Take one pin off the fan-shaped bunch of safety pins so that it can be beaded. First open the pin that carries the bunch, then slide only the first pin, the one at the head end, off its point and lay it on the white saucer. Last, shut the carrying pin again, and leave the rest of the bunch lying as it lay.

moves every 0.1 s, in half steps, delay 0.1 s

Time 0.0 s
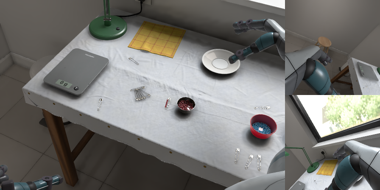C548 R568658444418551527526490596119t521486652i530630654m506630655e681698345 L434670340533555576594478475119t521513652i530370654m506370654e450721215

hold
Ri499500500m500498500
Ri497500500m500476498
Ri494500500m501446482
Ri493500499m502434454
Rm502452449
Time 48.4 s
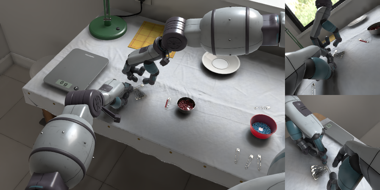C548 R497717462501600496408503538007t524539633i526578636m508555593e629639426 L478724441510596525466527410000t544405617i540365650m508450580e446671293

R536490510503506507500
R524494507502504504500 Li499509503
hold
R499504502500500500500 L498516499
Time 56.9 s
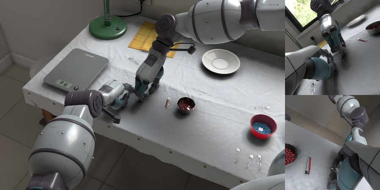C548 R502722450492599491435487425004t524540633i527575635m508555593e608623431 L478725441510596525464527410000t544405617i540364650m508450580e446671293

R504504509503494495500
R504504509505494496500
R504504509504494498500
R504504509502494497500
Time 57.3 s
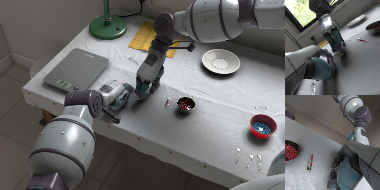C548 R504722451494600493438491422003t524541633i526576636m508555593e606622431 L478725441510596525464527410000t544405617i540364650m508450580e446671293

R504504509502494497500
R502504508505494496500
R503506507i500500499
hold
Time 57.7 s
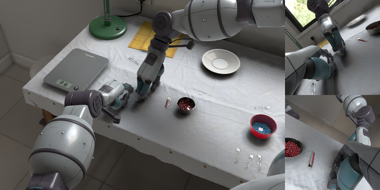C548 R504722452497600496441495419004t524541633i526576636m508555593e605621432 L478725441510596525464527410000t544405617i540364650m508450580e446671293

R500506504
hold
hold
hold
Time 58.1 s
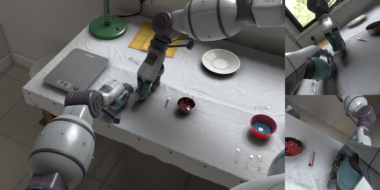C548 R505723453497600496441495419003t524541633i527576635m508555593e604621432 L478725441510596525464527410000t544405617i540364649m508450580e446671293

hold
hold
R499506502
Li498510503
hold
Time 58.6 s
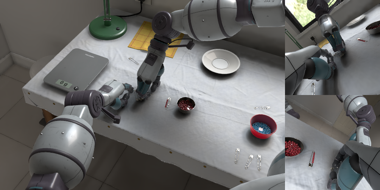C548 R505723453497600496441495419003t524541633i527576635m508555593e604621432 L478725441510596525464527410000t544405617i540364650m508450580e446671293

R500504504
hold
hold
hold
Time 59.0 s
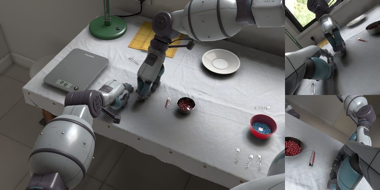C548 R505723453497600496441495419003t524541633i527576635m508555593e604621432 L478725441510596525464527410000t544405617i540364649m508450580e446671293

Rt500504500i500497501 Li498510504
Rt500505500i500496501
Ri500495500
Rt500504500i501494500
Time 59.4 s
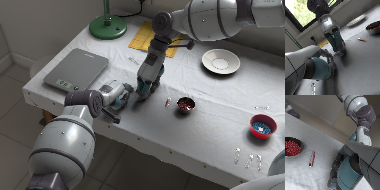C548 R505723453497600496441495419000t524545633i527573636m508555593e604621432 L478725440510596525464527410000t544405617i540364650m508450580e446671293

Rt500503500i501495500 Li498510503
Rt500503500i501495500 Li498510503
Rt500504500i500496500
Rt500500499i500499499
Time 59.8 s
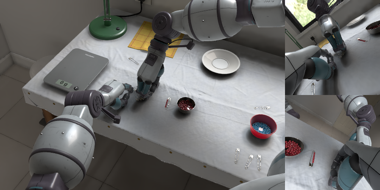C548 R505723453497600496441495419000t524548634i528567636m508555593e604621432 L478725441510596525464527410000t544405617i540363650m508450580e446671293

R499506502t501502498i501497498m500500498 Li498511503
Rt501503497i501496497m501499496
Ri500497498
Ri500496498m500500496
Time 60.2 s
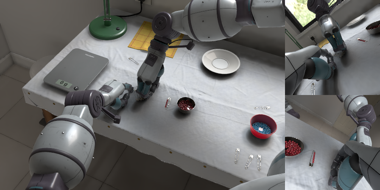C548 R505723453497600496441495419000t524548633i528567635m509554590e604621432 L478725441510596525464527410000t544405617i540363649m508450580e446671293

Rm500500496
Rm500500496
Rm500500496 Li499511504
R500506504
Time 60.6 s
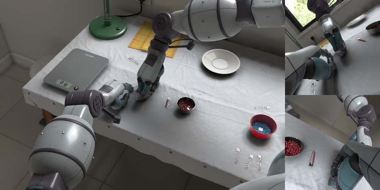C548 R505723453497600496441495419000t524548633i528566635m509554585e604621432 L478725441510596525465527410000t544405617i540363649m508450580e446671293

Rm500500496
R498506503 Li498512504
Rm500501497
hold
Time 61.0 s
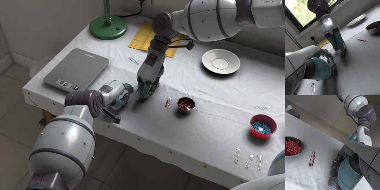C548 R505723453497600496441495419000t524548633i528566635m509554581e604621432 L478725441510596525465527410000t544405617i540363649m508450580e446671293

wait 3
R501504503
Li499513504
hold
hold
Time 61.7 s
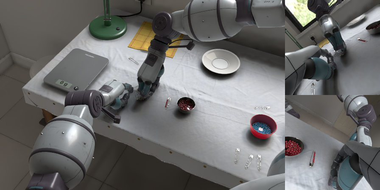C548 R505723453497600496441495419000t524548633i528566635m509555580e604621432 L478725441510596525465527410000t544405617i540363649m508450580e446671293

R498504503 Li498513504
R500502504
R505502503
R512502503
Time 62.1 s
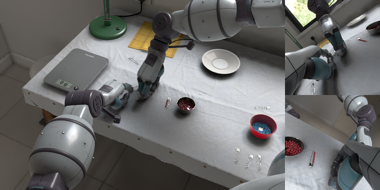C548 R505723453497600496441495419000t524548633i528566635m509555580e604621432 L478725441510596525465527410000t544405617i540364650m508450580e446671293

R517504503
R516504505
R516504505
R516502505
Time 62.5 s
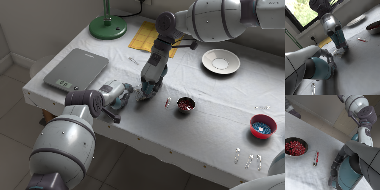C548 R508723453497600496441495419000t524548633i528566635m509555580e608622431 L478725441510596525465527410000t544405617i540364650m508450580e446671293

R519494504
R517486503 Li498513504
R511480504
R507476504
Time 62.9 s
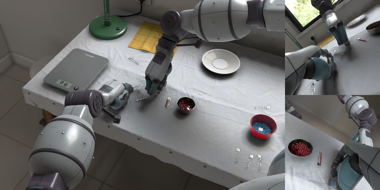C548 R512721453497600496441495419000t524548633i528566635m509555580e613625430 L478725441510596525465527410000t544405617i540364650m508450580e446671293

R505474503
R502476504
R501486503
hold
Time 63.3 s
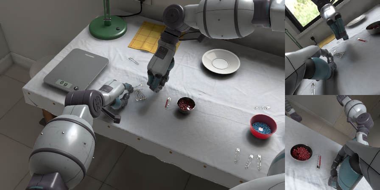C548 R513715453497600496441495419000t524548633i528566635m509555580e617626429 L478725441510596525465527410000t544405617i540364650m508450580e446671293

hold
hold
R519498516496514502500
R537492527493528508500 Li498514504
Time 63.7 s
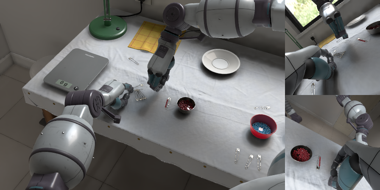C548 R513714453497600496440495420000t524548633i528566635m509555580e618626429 L478725441510596525465527410000t544405617i540364650m508450580e446671293

R547492530494534510500
R543494530494534510500e579636456 L501522503
R541494529495534509500 L499524502
R543492530495534509500
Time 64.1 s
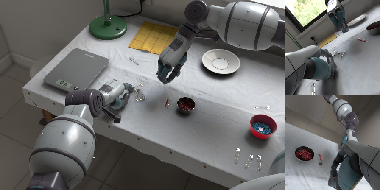C548 R522712460488599493423486437000t524548633i528566635m509555580e635650422 L478725441510596525465527410000t544405617i540364650m508450580e446671293

R545492529495534509500 Li498513504
R545492529495534509500
R544492528495534509500
R543492530495534509500
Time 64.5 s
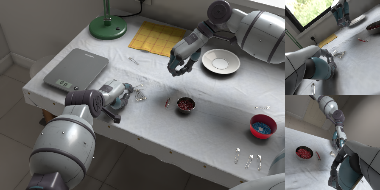C548 R531709465480598493411479459000t524548633i528566635m509555580e645669412 L478725441510596525465527410000t544405617i540364650m508450580e446671293

R543494530495534509500
R543496530495532509500e534534458
R544498528495532509500
R544502528496534507500
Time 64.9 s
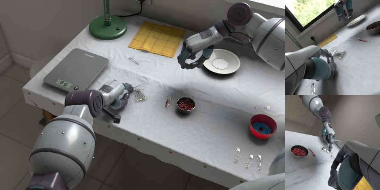C548 R540707471472596495406472482000t524548633i528566635m509555580e653679403 L478725441510596525465527410000t544405617i540364649m508450580e446671293

R544510528500536504500
R543514530501536503500
R542516527501536503500
R544518528502536501500e530516457
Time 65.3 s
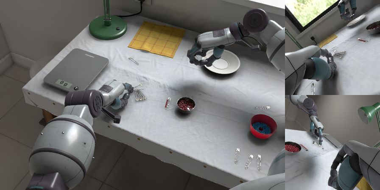C548 R550708477468595502406468508000t524548633i528566635m509555580e659685394 L478725441510596525465527410000t544405617i540364649m508450580e446671293

R544518528502534501500e529512459
R544520528502534501500e528510461
R541520529502536501500
R541520529502536501500
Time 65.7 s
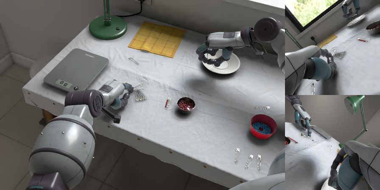C548 R559711483469594511411467531000t524548633i528566635m509555580e665688385 L478725441510596525465527410000t544405617i540364649m508450580e446671293

R544520528503536502500
R542520527503536502500
R542520527502536501500
R537518527502532501500
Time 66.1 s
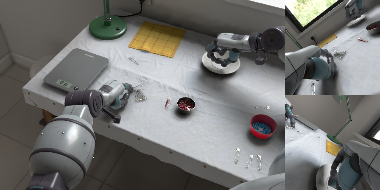C548 R568714489471594520423465553000t524548633i528566635m509555580e670690378 L478725441510596525465527410000t544405617i540364649m508450580e446671293

R524514519502520501500
R507508509500508500500 Li498514505
hold
R499504502
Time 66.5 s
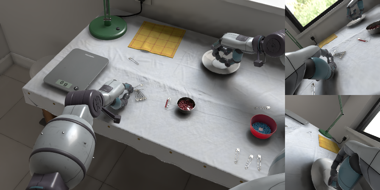C548 R573716492473593523430464562000t524548633i528566635m509555580e671692374 L478725441510596525465527410000t544405617i540364650m508450580e446671293

hold
R498508503e502496501 Li498513504
R497514505e502496501
R497516505 Li498512503
R495516504
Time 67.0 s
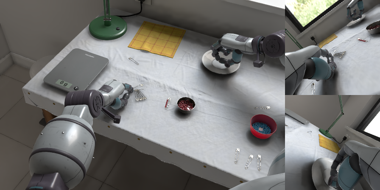C548 R572717492473594523430465562000t524548633i528566635m509555580e672691374 L478725441510596525465527410000t544405617i540364650m508450580e446671293

R494514506 Li498513503
R496514507
R497514505
R499514502
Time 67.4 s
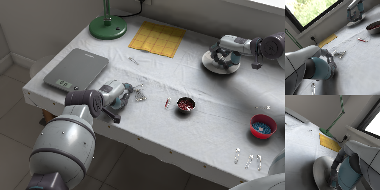C548 R572719493473594523430465562000t524548633i528566635m509555580e671692375 L478725441510596525465527410000t544405617i540364649m508450580e446671293

R499504502 Li498514504
hold
Li498514505
hold
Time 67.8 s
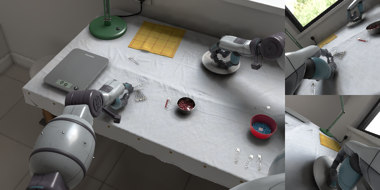C548 R572720493473594523430465562000t524548632i528566635m509555580e671692375 L478725441510596525465527410000t544405617i540364649m508450580e446671293

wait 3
R499506502
R499508502
R499510502
R498504503
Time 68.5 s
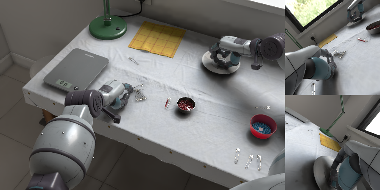C548 R572720493473594523430465562000t524548632i528566635m509555580e671692375 L478725441510596525465527410000t544405617i540364650m508450580e446671293

hold
hold
Li498514504
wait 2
R498504503499500497500
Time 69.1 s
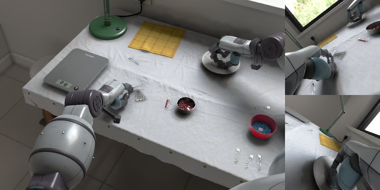C548 R572720493473594523430465562000t524548632i528566635m509555580e671692375 L478725441510596525465527410000t544405617i540364650m508450580e446671293

R495504504490502489500
R492504505484502484500
R491506504488502486500
R496508502493500491500
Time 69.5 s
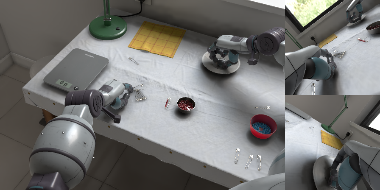C548 R571720493481597517428475565000t524548632i528566635m509555580e670688379 L478725441510596525465527410000t544405617i540364650m508450580e446671293

R499508502496500495500
R498508503498500496500
R496508502498500496500
R496508502498500496500
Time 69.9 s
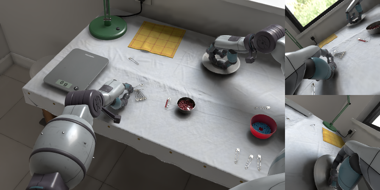C548 R571721493485598515427479566000t524548632i528566635m509555580e670685382 L478725441510596525465527410000t544405617i540364650m508450580e446671293

hold
R498504503498500499500
hold
Li498514503
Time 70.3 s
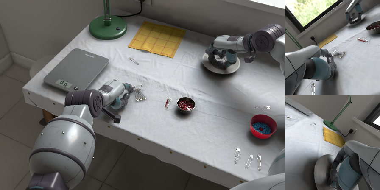C548 R571721493486598514427481566000t524548632i528566635m509555580e670684383 L478725441510596525465527410000t544405617i540364650m508450580e446671293

hold
hold
Li498515504
Li498514505
Rt500502500i500498499
